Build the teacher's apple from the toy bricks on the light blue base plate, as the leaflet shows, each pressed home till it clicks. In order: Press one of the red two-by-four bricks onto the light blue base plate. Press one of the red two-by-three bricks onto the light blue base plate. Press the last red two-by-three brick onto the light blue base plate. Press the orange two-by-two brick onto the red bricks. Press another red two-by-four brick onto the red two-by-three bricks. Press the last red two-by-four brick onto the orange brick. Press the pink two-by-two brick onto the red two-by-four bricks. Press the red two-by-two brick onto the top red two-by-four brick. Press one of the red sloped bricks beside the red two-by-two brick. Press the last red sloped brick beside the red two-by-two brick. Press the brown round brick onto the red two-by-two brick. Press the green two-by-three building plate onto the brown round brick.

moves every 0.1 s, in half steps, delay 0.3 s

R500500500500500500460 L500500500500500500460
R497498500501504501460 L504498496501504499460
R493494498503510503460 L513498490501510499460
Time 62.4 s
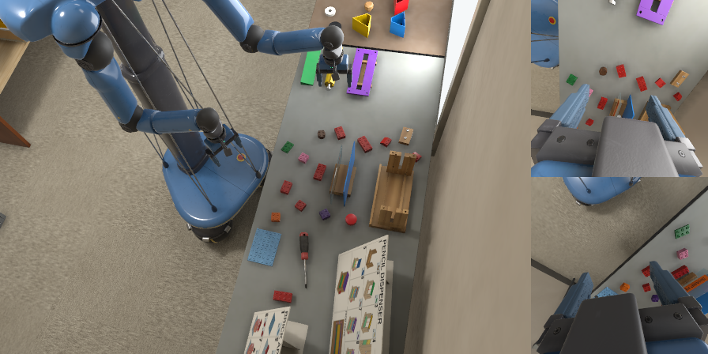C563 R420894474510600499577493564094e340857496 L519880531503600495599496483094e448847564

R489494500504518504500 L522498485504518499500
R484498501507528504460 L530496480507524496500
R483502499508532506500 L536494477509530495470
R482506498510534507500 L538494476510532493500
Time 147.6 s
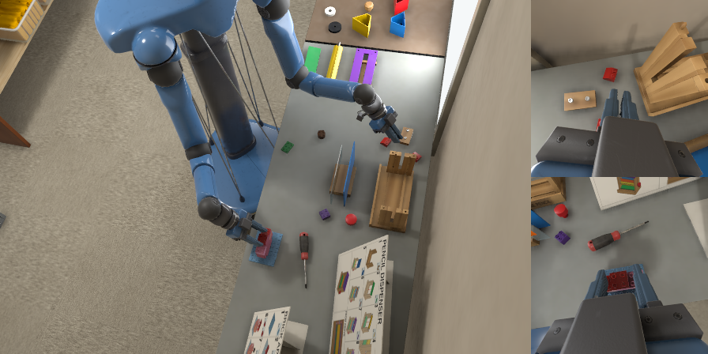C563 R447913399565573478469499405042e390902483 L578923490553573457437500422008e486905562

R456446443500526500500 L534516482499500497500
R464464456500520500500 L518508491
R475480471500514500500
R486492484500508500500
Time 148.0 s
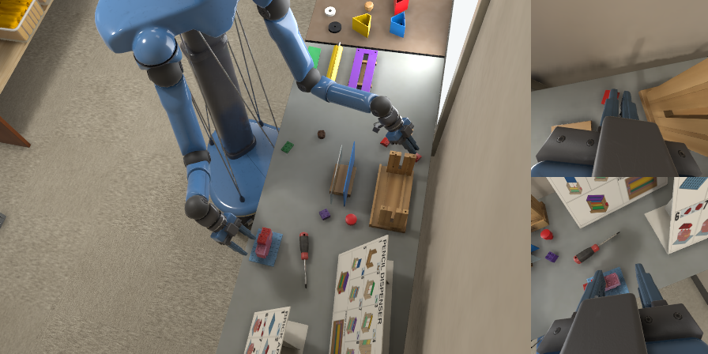C563 R437897386559573465450499413050e389897472 L591931482554572457438500422008e496901555

hold
R500500500
hold
hold
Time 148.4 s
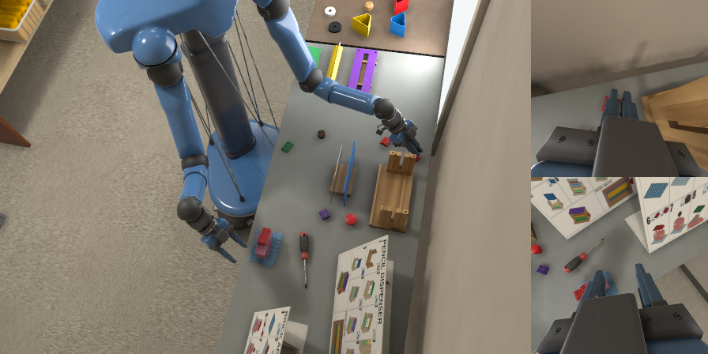C563 R431892379555573459441500420050e389894467 L594932481555571457438501421008e498901554

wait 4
L501512503
L502526505
L503530504497500501500
L501526503
L499520502
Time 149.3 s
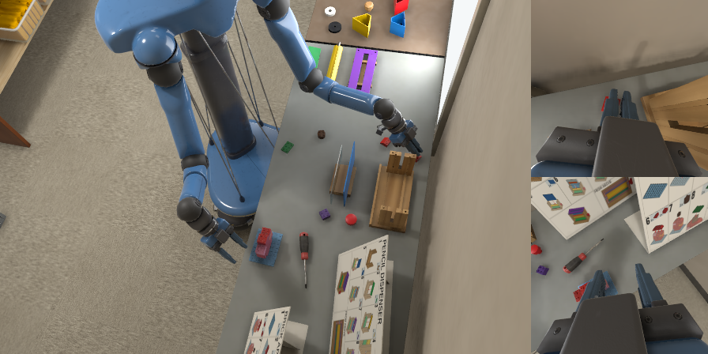C563 R431892379555573459440500420050e389894467 L594933481555571457438501421008e498901554

L497514501
L488506501
L475504500
L462504500
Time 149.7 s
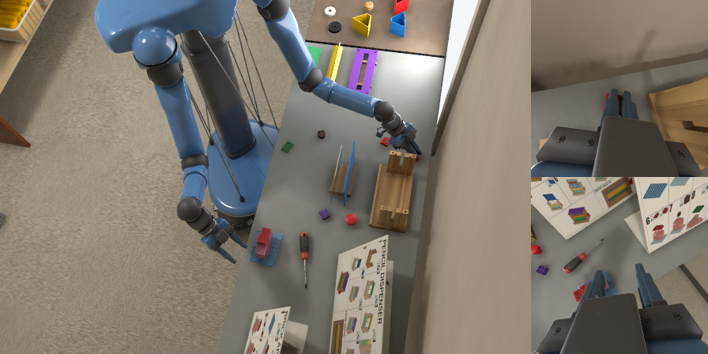C563 R431892379555573459440500420050e389894467 L594939482555571456438499421008e497901555

L453504500
L452504502
L457504500
L466504500
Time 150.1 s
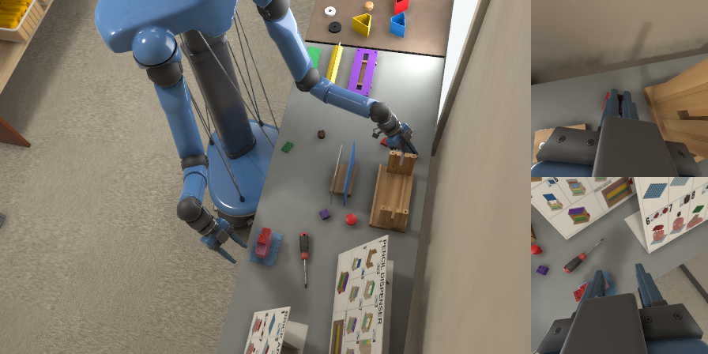C563 R431892379555573459440500420050e389894467 L590939482555571456438500421008e494902556

L472502501
L484490501502502501500
L496480500502506501500
L501480498500518500500
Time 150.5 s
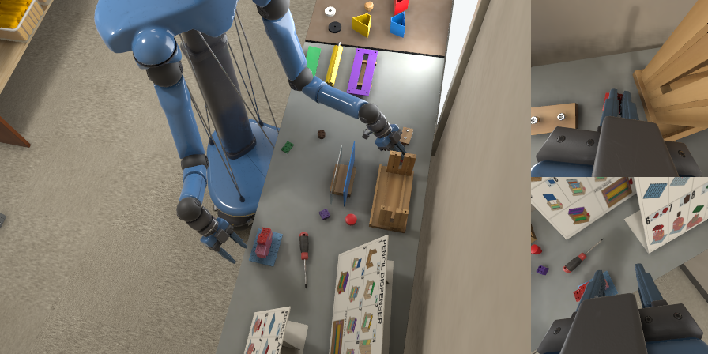C563 R431892379555573459440500420050e389894467 L581939482556571456438500421008e487904559

L503490499501530503540
L502494501502534501540
L502496501503536499540
L502498501504536500540
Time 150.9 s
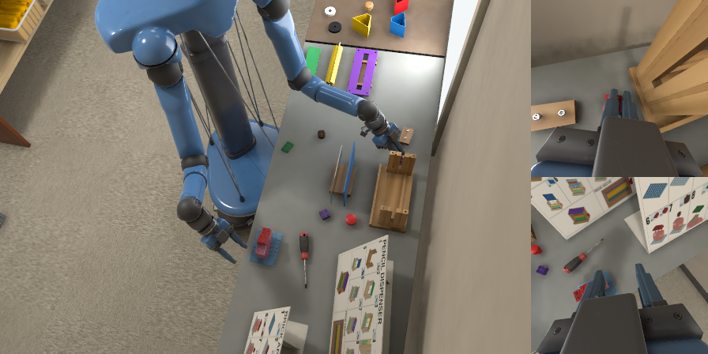C563 R431892379555573459440500420050e389894467 L578936482552571453433500426008e487905560

L500496500504536500538
L500496500504538500500
L502496501504538500500
L501498503506536501500
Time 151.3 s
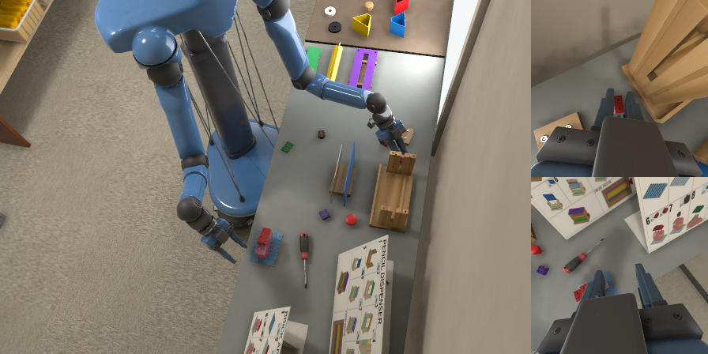C563 R431892379555573459440500420050e389894467 L579935482538573443416501446026e491904560

L500498504506536501500
L501496503507536499500
L501496503507536499500
L500498504507536499500
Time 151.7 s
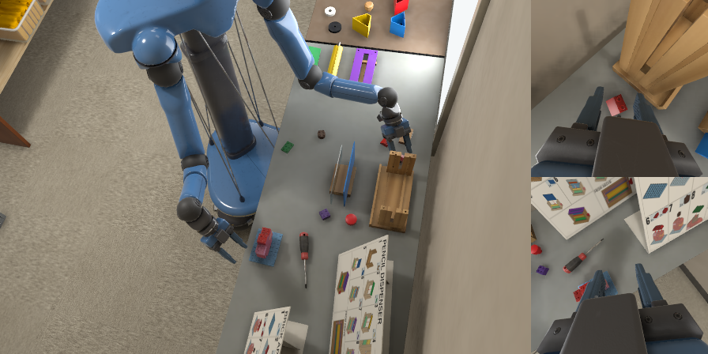C563 R431892379555573459440500420050e389894467 L579935482520575437404503472050e498901558

L501498507507536499500
L502496505509536500500
L502496505510534498500
L501498507508534497500
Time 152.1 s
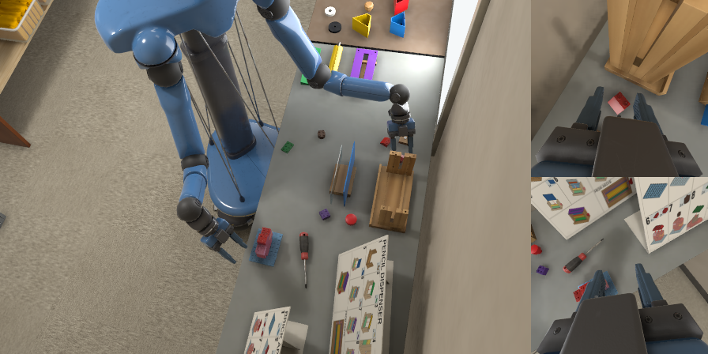C563 R431892379555573459440500420050e389894467 L579934483503578438400504500050e507898555

L501498507507536499500
L502496505507536499500
L503496508508536497500
L503496508510536498500
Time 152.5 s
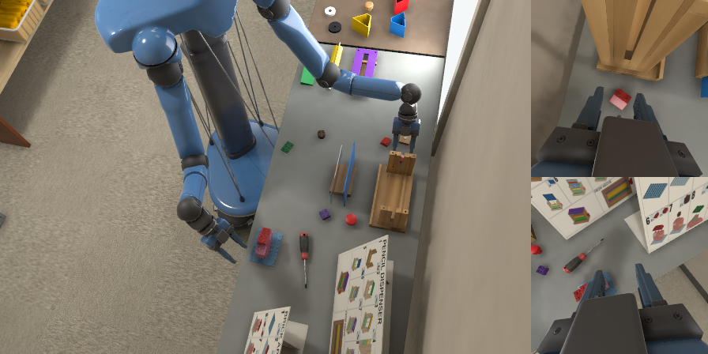C563 R431892379555573459440500420050e389894467 L579934484488582444404504527050e515893552

L503496508509534500500
L502498505507530499500
L502498505505528498500
L502496505504522500500
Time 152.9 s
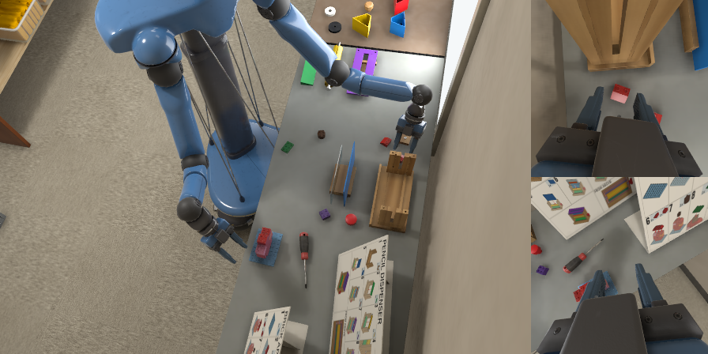C563 R431892379555573459440500420050e389894467 L580933486474585455415502553050e523886548

L501498503503514499500
hold
L499498502500502500500
hold
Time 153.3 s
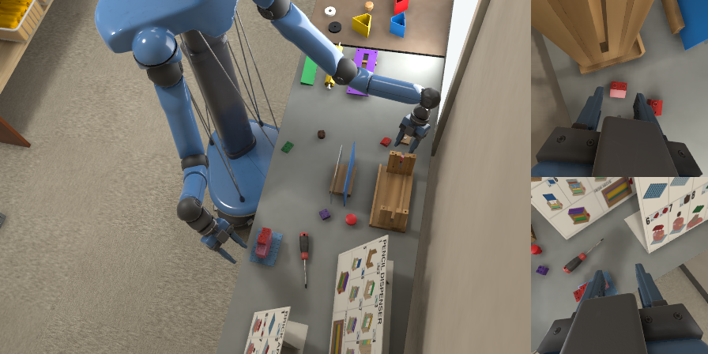C563 R431892379555573459440500420050e389894467 L580933487466587465428500569050e529879544

hold
L496510495500496500493
L490520488501492498500
L486530484501488498500
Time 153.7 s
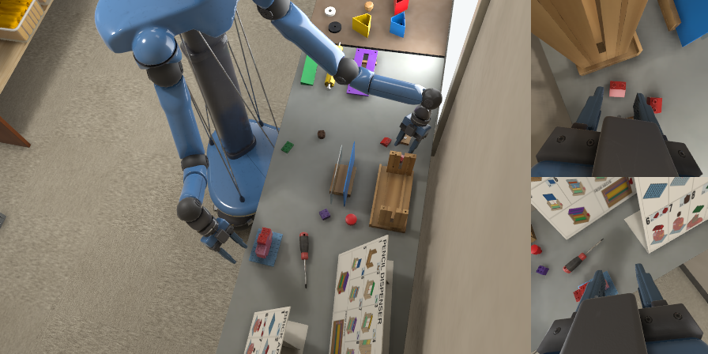C563 R431892379555573459440500420050e389894467 L580932487465587466430500572050e530879544

L486536484500486500500
L490536485500490500500
L493530492500494500500
L497516496
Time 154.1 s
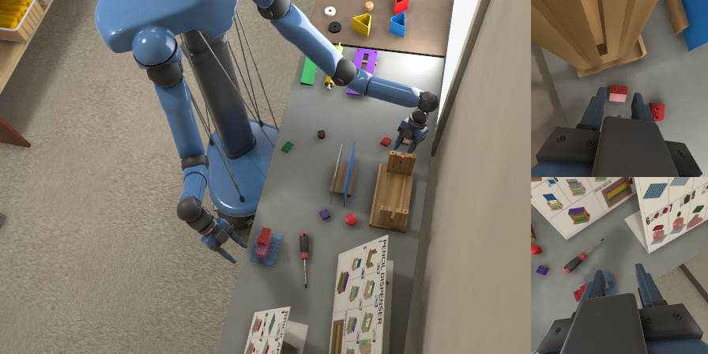C563 R431892379555573459440500420050e389894467 L579936485467588465426500568043e527881543

hold
hold
L500500500500500500460
L500500500500500500460
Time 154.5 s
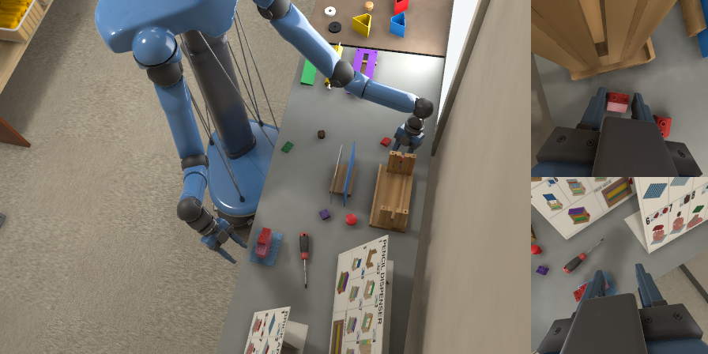C563 R431892379555573459440500420050e389894467 L577943483469588463423499564043e525882543

L500498500500500500460
hold
L499500502500500500460
hold
L499498502
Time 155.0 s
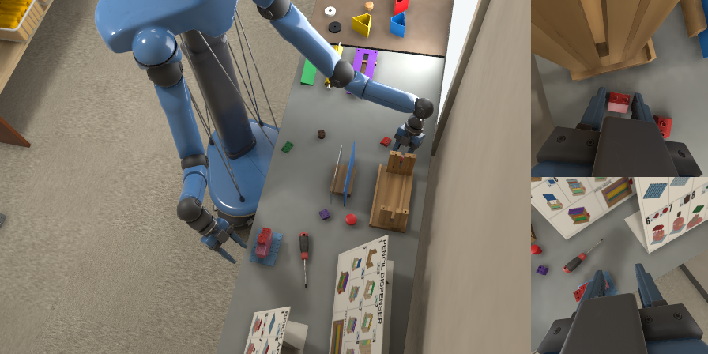C563 R431892379555573459440500420050e389894467 L577943483469588463423500564039e526882543

L490484506498500499500
L475468514496498498500
L451462528496498500500
L430460538494498499500
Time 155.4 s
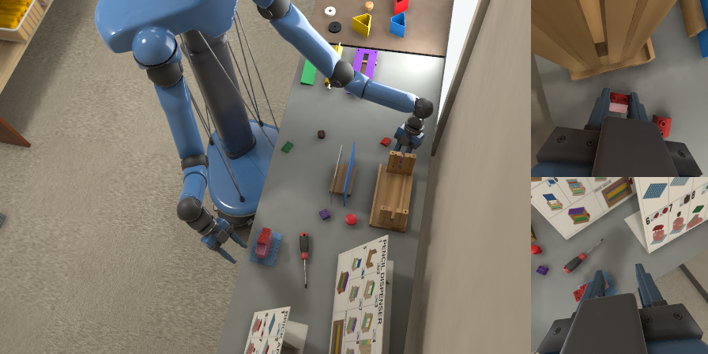C563 R431892379555573459440500420050e389894467 L577942483469588463423500564030e525882543

L414464543492498498500
L407468544492496498500
L403472539491496500500
L400474535491496500500
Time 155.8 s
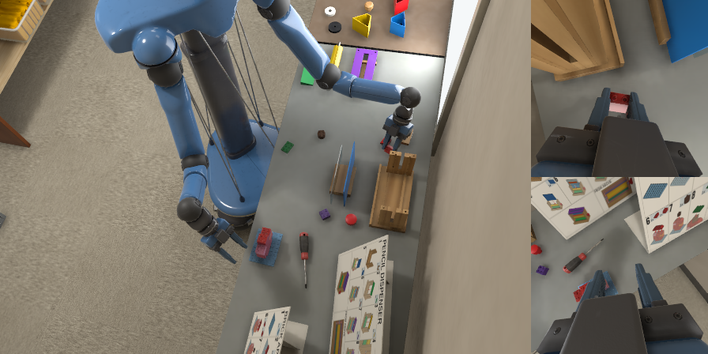C563 R431892379555573459440500420050e389894467 L565934490472587459422504562030e514893550

L399476533491496500500
L397478527491496500500
L395478519491496500500
L394478512491496500500
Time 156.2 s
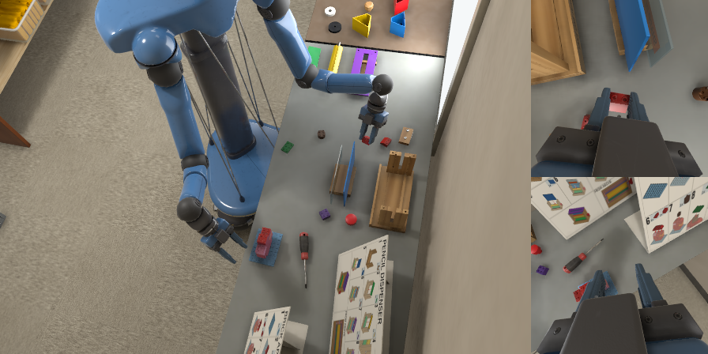C563 R431892379555573459440500420050e389894467 L544928498475584452419510558030e494903561

L394478503493494501500
L395478492493494501500
L398476483493494501500
L400476470495494502500
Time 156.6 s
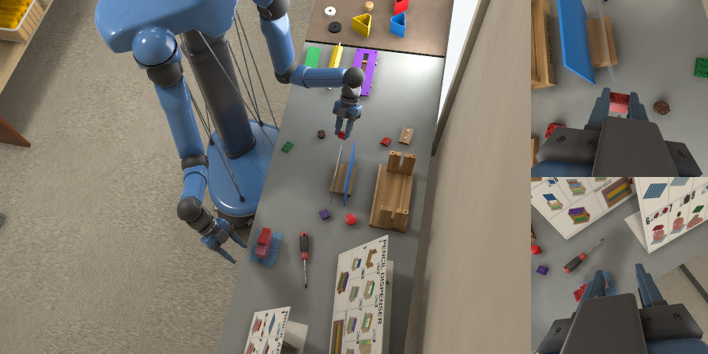C563 R431892379555573459440500420050e389894467 L521923502478581446417514554030e474907571

L404478459496492500500
L410480448497492501500
L416478436496492503500
L421478427498494504500
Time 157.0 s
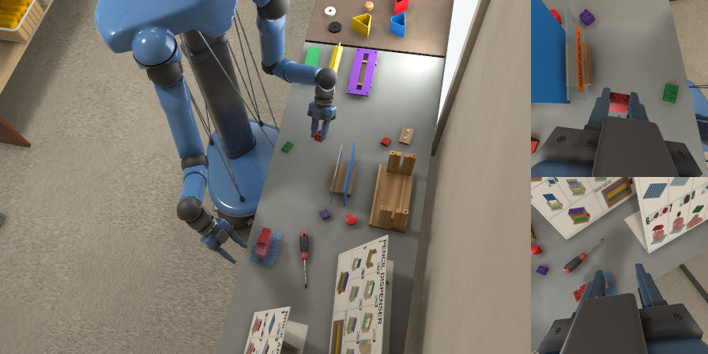C563 R431892379555573459440500420050e389894467 L499918497482579442414516549030e461906583

L429480420501494503500
L435482414503492504500
L439482409503492504500
L446482406503494504500
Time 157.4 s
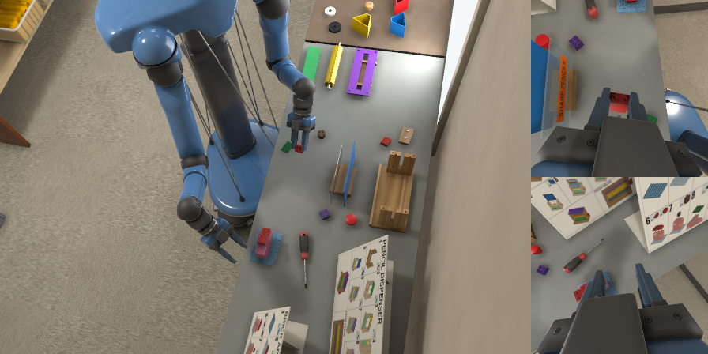C563 R431892379555573459440500420050e389894467 L480913483484579440412516544030e466906585

L451484404504494505500
L454486403507494504500
L457488401507494504500
L460488400507494504500
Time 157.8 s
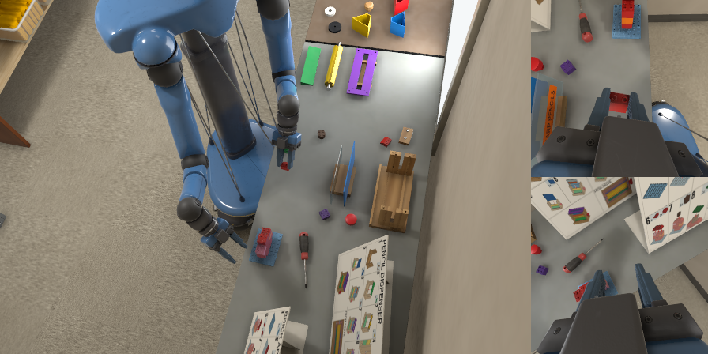C563 R431892379555573459440500420050e389894467 L468910463486580441409512539030e471907567

L465490400507494504500
L465494400507494504500
L467500399509492505500
L469504400509494505500
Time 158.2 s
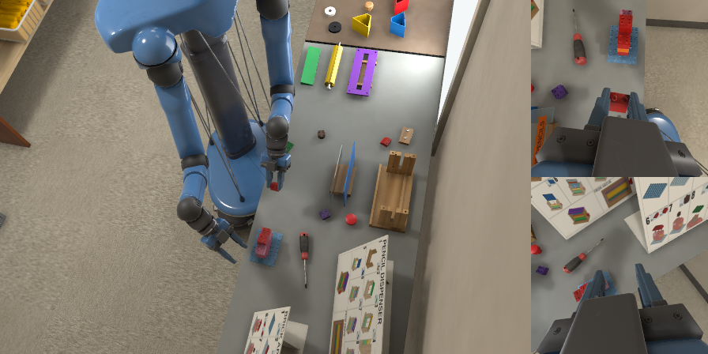C563 R431892379555573459440500420050e389894467 L458907441486583446407508536030e470902544

L475512410507496504500
L479522424508496502500
L488528446506496501500
L495530470
